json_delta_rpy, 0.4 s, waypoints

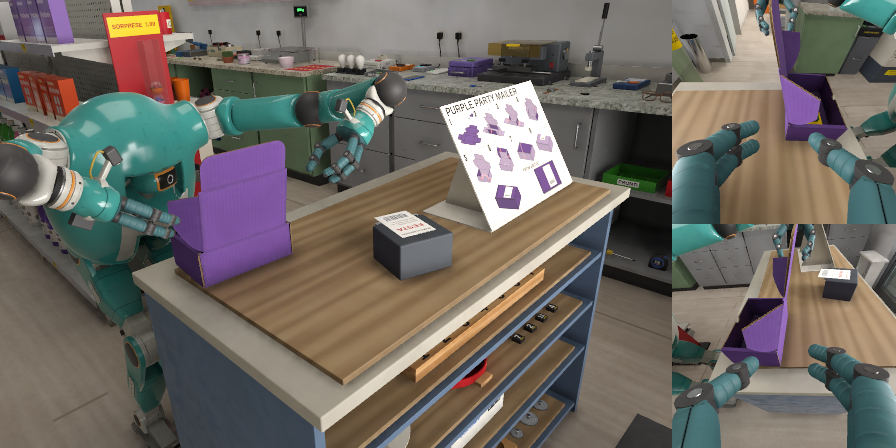R 600 -245 189, 0 81 -59, 100 -3 -4, 54, tips 0 -36 146, 12 34 147, -12 34 147. L 646 109 187, -19 -79 -59, -98 21 3, 54, tips 0 36 146, 12 -35 146, -12 -35 146. Base. Camera 1350 -627 513, -62 68 -41, 75 66 -5

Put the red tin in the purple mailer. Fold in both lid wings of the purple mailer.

{"right": {"position": {"x": 0.8, "y": 6.3, "z": -25.8}, "rotation": {"roll": 7.9, "pitch": 8.7, "yaw": -5.0}, "thumb": {"thumb_x": 0.0, "thumb_y": 0.0, "thumb_z": 0.1}, "index": {"index_x": 0.0, "index_y": 0.4, "index_z": 0.0}, "middle": {"middle_x": 0.0, "middle_y": 0.4, "middle_z": 0.0}}, "left": {"position": {"x": 0.0, "y": -6.6, "z": -26.0}, "rotation": {"roll": -5.4, "pitch": 10.6, "yaw": 5.8}, "grip": 0.43, "thumb": {"thumb_x": 0.0, "thumb_y": -0.4, "thumb_z": -0.6}, "index": {"index_x": 0.0, "index_y": -0.4, "index_z": 0.1}, "middle": {"middle_x": 0.0, "middle_y": -0.4, "middle_z": 0.1}}, "base": {"forward": 0.0, "left": 0.1, "turn_left": 0.0}}
